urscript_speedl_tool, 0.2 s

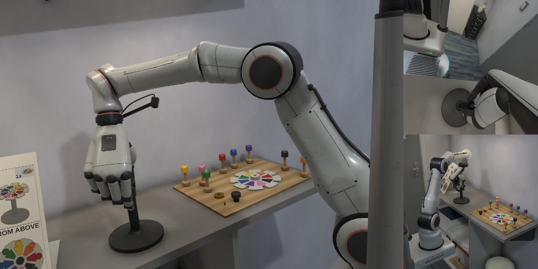R -216 355 773, 0 95 31, 4 31 -95, 9, tips 22 44 177, 22 88 178, 9 62 102, -14 58 91, -30 56 81. Base. Camera 469, -2 26 97, 100 10 0

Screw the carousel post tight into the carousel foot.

speedl(in_tool([-0.002, 0.002, 0.001, -0.02, 0.11, 0.38]), a=5)
rq_move(255)
set_thumb([0.000, 0.000, 0.000])
set_index([0.000, 0.000, 0.000])
set_middle([0.001, 0.004, -0.017])
set_ring([0.000, 0.000, -0.018])
set_little([0.002, 0.003, -0.011])
set_base([0.000, 0.000, 0.00])
